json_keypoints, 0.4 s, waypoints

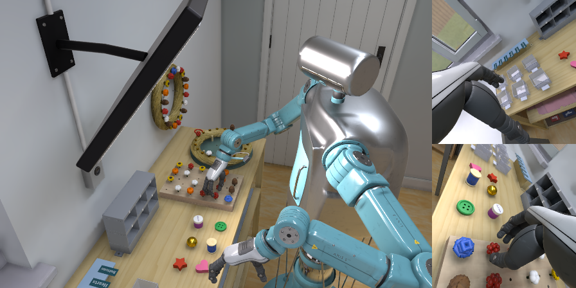R 424 -123 46, 0 0 -100, 68 73 0, 31, tips 15 24 125, 24 70 126, 6 70 126. L 323 441 273, 0 0 -100, -100 0 0, 96, tips 15 12 123, 21 -106 124, 4 -106 125. Base. Camera 333 990 1026, 6 -83 -56, -100 -7 -1
{"right": {"points": [423.7, -123.9, 166.4, 406.9, -142.1, 46.3, 441.2, -104.9, 46.6], "thumb": [15.3, 24.2, 124.7], "index": [23.7, 69.5, 125.5], "middle": [5.9, 70.2, 125.7]}, "left": {"points": [322.6, 441.1, 392.7, 264.7, 441.2, 272.7, 380.7, 441.1, 272.7], "thumb": [15.1, 12.0, 123.1], "index": [21.2, -105.7, 124.2], "middle": [4.1, -106.2, 125.3]}, "base": [0.0, 0.0, 0.000]}

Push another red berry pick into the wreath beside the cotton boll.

{"right": {"points": [423.4, -123.1, 148.2, 406.6, -141.0, 28.0, 440.9, -103.9, 28.3], "thumb": [14.6, 24.8, 124.0], "index": [24.0, 70.5, 125.5], "middle": [5.9, 70.1, 125.8]}, "left": {"points": [322.7, 441.0, 392.4, 264.8, 441.0, 272.4, 380.8, 440.9, 272.5]}, "base": [-0.2, -0.4, 0.000]}
